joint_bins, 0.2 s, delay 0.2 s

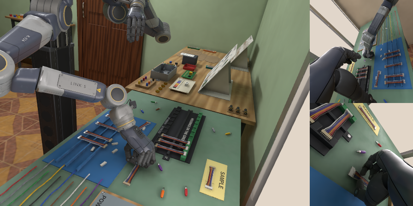R joints 74 66 -117 103 19 -55 55, 465 -312 0, 0 -21 -98, 100 -1 0, 3, tips 18 33 106, 19 58 108, 6 45 65, -10 42 58, -21 41 53. L joints 46 75 -42 144 96 -84 27, 249 39 319, 10 -24 -97, -37 89 -26, 96, tips 15 12 123, 21 -106 124, 4 -106 125, -13 -107 122, -28 -104 102. Torso joints 581. Base. Camera 633 -815 490, -24 87 -44, 94 33 12

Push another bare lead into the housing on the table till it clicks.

128 128 128 128 128 128 128 1 128 128 128 128 128 128 128 128 128 128 128 128 128 128 128 128 128 128 128 128 128 128 255 128 128 128 128 128 128 128 128 128 128 128 128 128 128 128 128 128 128 128
